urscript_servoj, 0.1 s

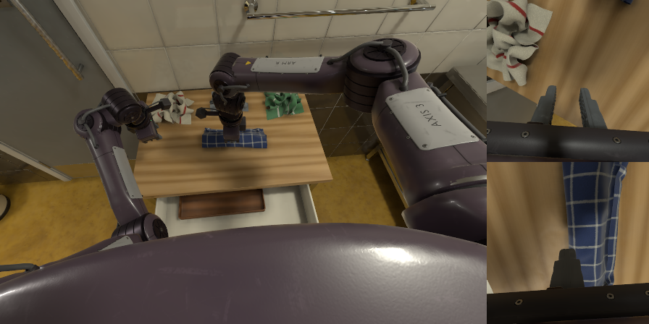R joints 85 9 -106 72 -70 -5 68, 532 -13 196, 10 0 -100, 99 -7 10, 0. L joints 22 -5 20 92 -74 -95 -22, 569 245 226, 34 0 -94, -91 -26 -33, 30. Torso joints 769. Base. Camera 121 -6 786, 47 -5 -88, -11 -99 0
servoj([1.4906, 0.1565, -1.8487, 1.2646, -1.2241, -0.0793, 1.1908]) # right
rq_move(255) # right
servoj([0.3791, -0.0857, 0.3575, 1.5976, -1.2887, -1.6627, -0.3796]) # left
rq_move(185) # left
set_torso([0.769])
set_base([0.000, 0.000, 0.0000])

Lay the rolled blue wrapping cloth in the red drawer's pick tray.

servoj([1.4896, 0.1612, -1.8500, 1.2628, -1.2222, -0.0779, 1.1844]) # right
rq_move(162) # right
servoj([0.3834, -0.0929, 0.3525, 1.5885, -1.2869, -1.6729, -0.3835]) # left
rq_move(92) # left
set_base([0.000, 0.000, -0.0001])
